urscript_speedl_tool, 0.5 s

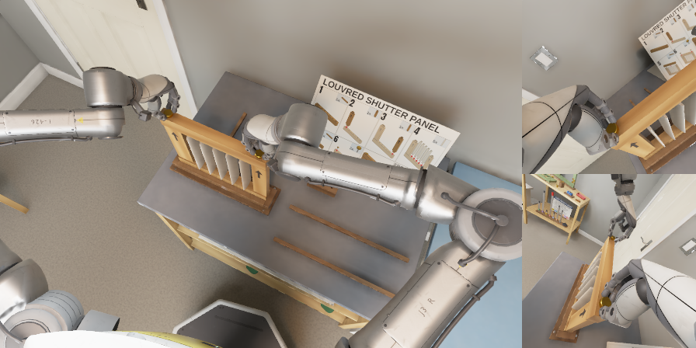R -18 779 417, 1 100 -1, -76 2 65, 16, tips 16 33 134, 26 66 135, 6 66 135, -11 46 61. L -265 780 544, -1 100 0, -51 -1 -86, 16, tips 16 -32 134, 25 -65 135, 6 -65 134, -11 -45 61. Base. Camera 1100, -2 91 42, 100 2 0

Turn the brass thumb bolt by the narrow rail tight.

speedl(in_tool([-0.005, -0.003, 0.002, 0.00, 0.01, 1.55]), a=5) # right
rq_move(252) # right
set_thumb([0.000, 0.000, 0.000]) # right
set_index([0.000, 0.000, 0.000]) # right
set_middle([0.000, 0.000, 0.000]) # right
set_ring([0.000, 0.000, 0.000]) # right
speedl(in_tool([0.006, 0.006, 0.004, -0.01, 0.00, 1.55]), a=5) # left
rq_move(252) # left
set_thumb([0.000, -0.001, -0.002]) # left
set_index([0.000, 0.000, 0.000]) # left
set_middle([0.000, 0.000, 0.000]) # left
set_ring([0.000, 0.000, 0.000]) # left
set_base([0.000, 0.000, 0.000])
